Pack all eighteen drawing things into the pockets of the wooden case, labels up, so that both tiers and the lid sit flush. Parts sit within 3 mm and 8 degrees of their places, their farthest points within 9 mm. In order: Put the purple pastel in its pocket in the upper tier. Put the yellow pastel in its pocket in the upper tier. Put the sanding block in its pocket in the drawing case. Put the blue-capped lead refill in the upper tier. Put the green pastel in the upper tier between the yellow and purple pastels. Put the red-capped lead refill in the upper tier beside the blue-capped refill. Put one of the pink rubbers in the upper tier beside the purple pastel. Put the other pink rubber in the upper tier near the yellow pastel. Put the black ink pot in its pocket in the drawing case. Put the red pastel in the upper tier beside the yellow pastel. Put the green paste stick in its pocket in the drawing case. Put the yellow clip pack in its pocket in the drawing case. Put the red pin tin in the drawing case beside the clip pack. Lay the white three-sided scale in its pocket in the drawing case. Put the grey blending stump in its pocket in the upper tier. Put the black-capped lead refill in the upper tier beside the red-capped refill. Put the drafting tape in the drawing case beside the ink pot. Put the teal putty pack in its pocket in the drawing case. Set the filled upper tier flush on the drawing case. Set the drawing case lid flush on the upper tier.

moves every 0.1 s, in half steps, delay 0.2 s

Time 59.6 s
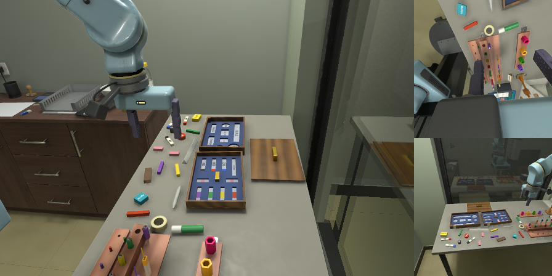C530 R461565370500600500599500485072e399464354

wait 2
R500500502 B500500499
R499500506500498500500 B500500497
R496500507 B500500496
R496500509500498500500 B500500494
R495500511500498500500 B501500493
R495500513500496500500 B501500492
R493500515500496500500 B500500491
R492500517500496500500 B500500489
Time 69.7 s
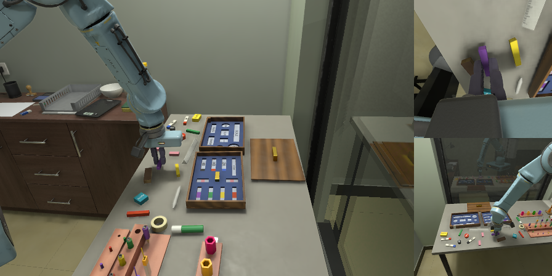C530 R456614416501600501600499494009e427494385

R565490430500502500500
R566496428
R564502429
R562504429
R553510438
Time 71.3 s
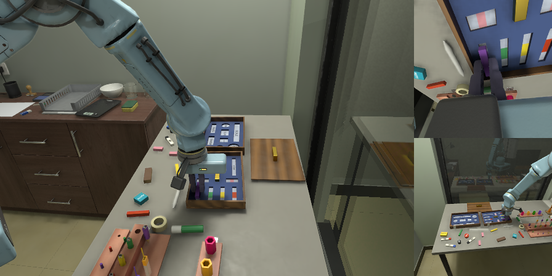C530 R485614384501600500600499492009e442498360

R500508500
R500506500
hold
hold
hold
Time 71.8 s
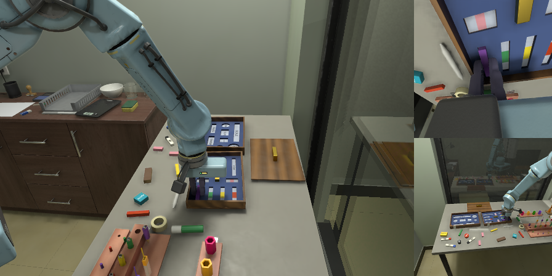C530 R485617384501600500600499492009e443500360

hold
R500500500500500500505
hold
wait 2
R498492501
R497478503
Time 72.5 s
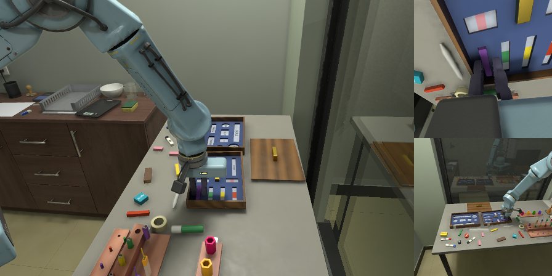C530 R485617384501600500600499492014e443500360

R490466516500494500500
R475462540500488500500
R460472567500482500500
R451488584498476501500
R448498588498474501503
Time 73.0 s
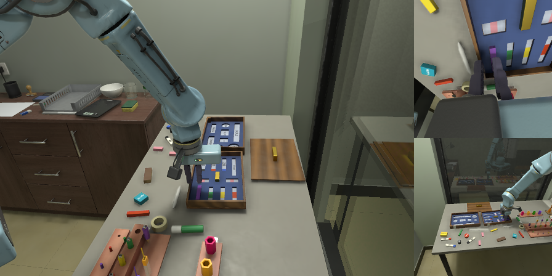C530 R481609390501600501600499498014e440495362

R452500582500478500500
R463502563500486500500
R476506544500492500500
R487506524
hold
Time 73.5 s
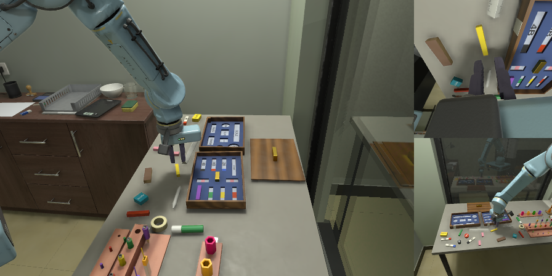C530 R470609409501600500599499516017e433494375

R498502501
hold
hold
R501522502
R503542503
R503544501
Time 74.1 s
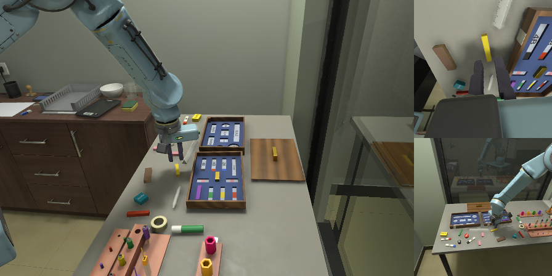C530 R468610413501600500598499518017e433494377

R500534500
R500522500
hold
hold
R500500500500500500491
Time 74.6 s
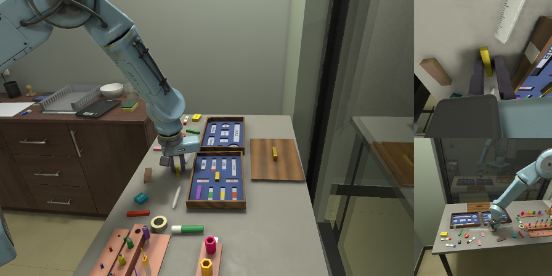C530 R468620413501600500598499518017e436501380

hold
hold
hold
R500500500500500500497
hold
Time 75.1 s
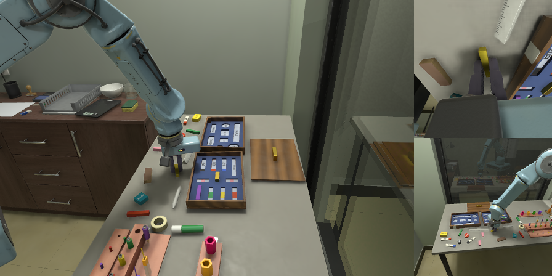C530 R468620413501600500598499518010e436502380

R500498500
R500486500
R504474498
R514462487500504500500
R526456475500508500500
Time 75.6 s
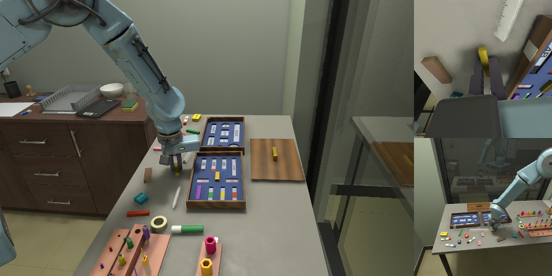C530 R468618413501600500598499518009e436501380

R544464458501512502500
R560478444501514502500
R569490435500516500500
R569496435500516500500
R569502435500516500500
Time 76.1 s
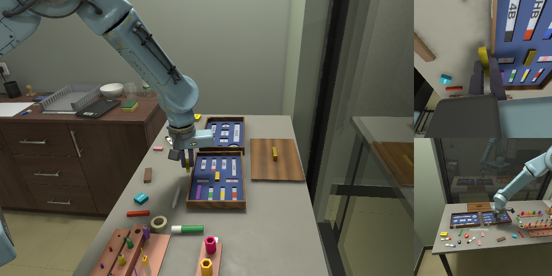C530 R480609402500600500600500508009e437496370

R567506436500516500500
R559510446499514498500
R548516456499510498500
R529520473
R514522487500502500500
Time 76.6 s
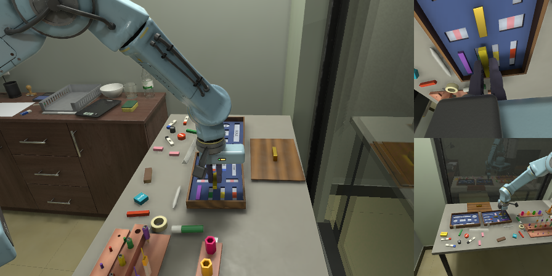C530 R497610386501600500600499493009e445502359

R505514496
hold
R498500501
hold
hold
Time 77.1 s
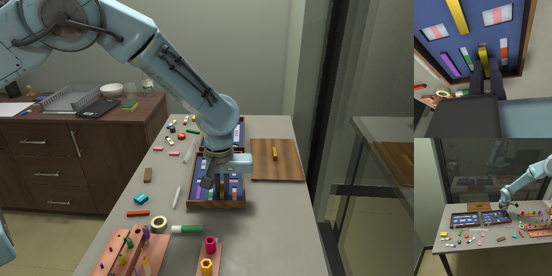C530 R500614383501600500600499492009e447506357

R500500500
R500502500
R500506500
R500510500
R500510500
R500508500
R500508500
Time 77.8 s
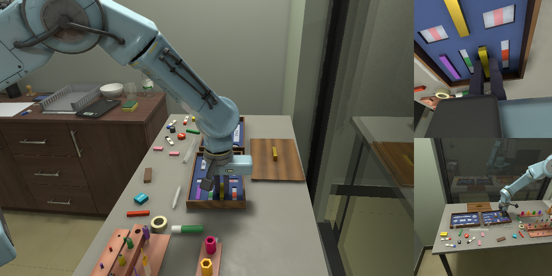C530 R500615383501600500600499492009e448507358

hold
hold
R500502500
hold
hold
R500502500500500500505
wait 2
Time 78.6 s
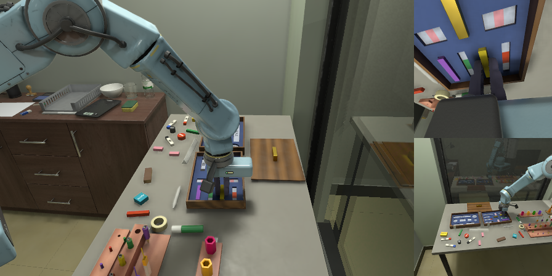C530 R500617383501600500600499492009e448508358

hold
R500494500
R498482501
R485470507500498500500
R467464515500496500500
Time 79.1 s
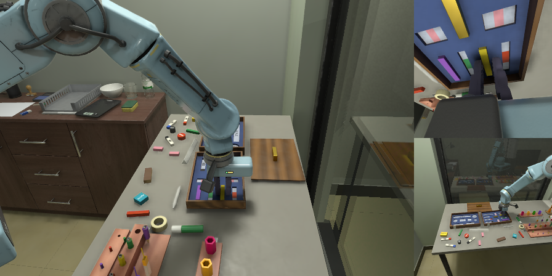C530 R500616383501600500600499492014e448508358

R446468525500494500500
R426478534500492500500
R415490539500492500512
R411496541500490500500
R411498541500490500500
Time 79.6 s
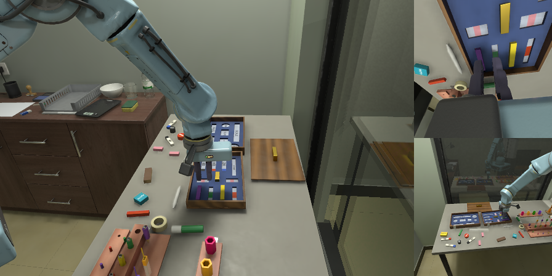C530 R489609388501600500600499496014e442497360

R411500541501490502500
R411500541501490502500
R411500541500490500500
R416500539498492501500
R428500535498494501500
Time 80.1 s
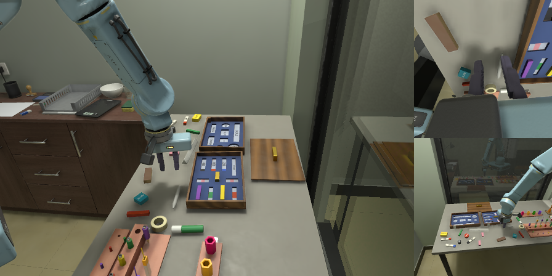C530 R461608401501600501600499507026e431488370

R447504524500496500500
R464506517
R480506509
hold
hold
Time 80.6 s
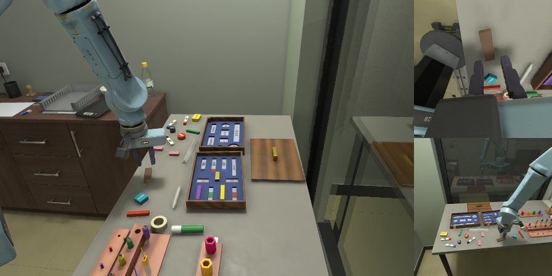C530 R446609408501600500599499511026e423485380

hold
R501522502
R503542503
R503546501
R502536499500498500500
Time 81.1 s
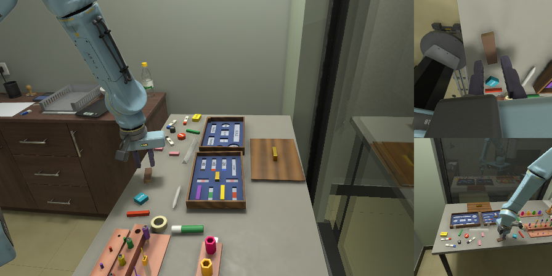C530 R446612408501600500599499511026e423487382

R500522500
hold
hold
R500500500500500500489
hold
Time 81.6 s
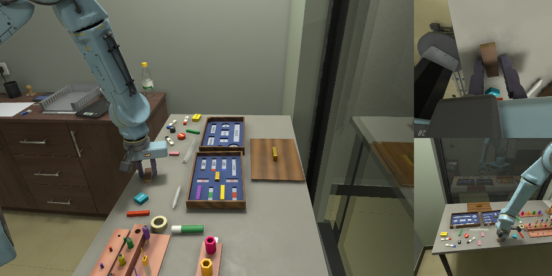C530 R446619408501600500599499512026e427493385

hold
R500500500500500500493
R500498500
R501484502
R503468505500502500500
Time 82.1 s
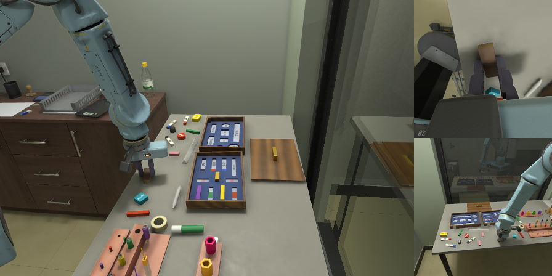C530 R446619408500600500599499512019e427493385

R516454517500504500500
R537450532500506500500
R557462551500508500500
R573480568500510500500
R580494573500512500500
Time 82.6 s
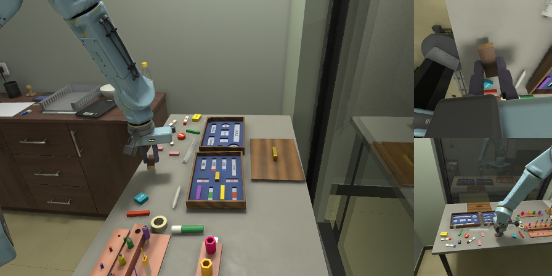C530 R452609413501600500600499508019e425488382

R578498574500512500500
R579500576500512500500
R580502573502510499500
R575502567502510499500
R569502563502510499500
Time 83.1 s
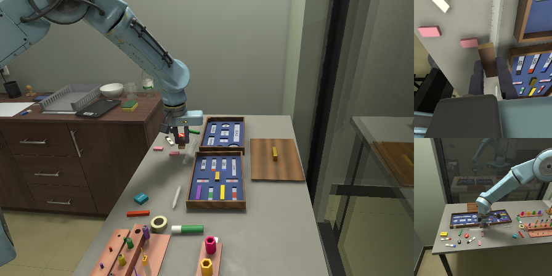C530 R473607434500600500600500497019e430501388

R560508558499508498500
R554516550499506498500
R544522543502506499500
R530526526502504499500
R514528511
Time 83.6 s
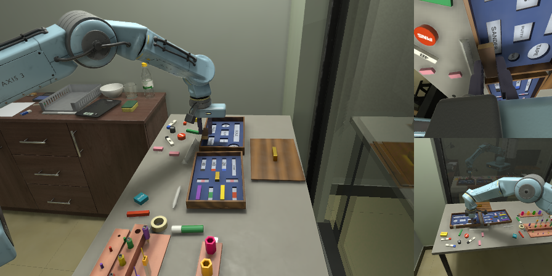C530 R490609449500600500599500490019e435523397

R504518505
hold
hold
hold
R499502498
R499504498500502500500
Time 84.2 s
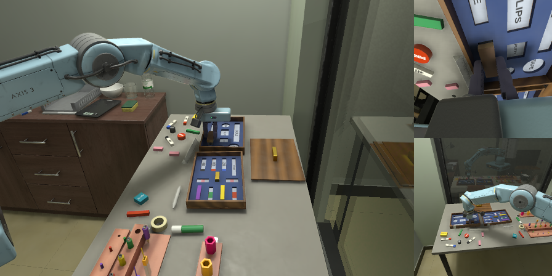C530 R492614452500600501599500489019e436535400

R499506498
R500506500
R502508499
R502510499
R500510500
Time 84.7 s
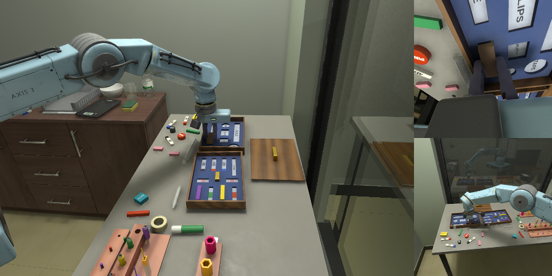C530 R492615452500600501599500488019e436535400

R500508500
hold
hold
hold
R500500500500500500510
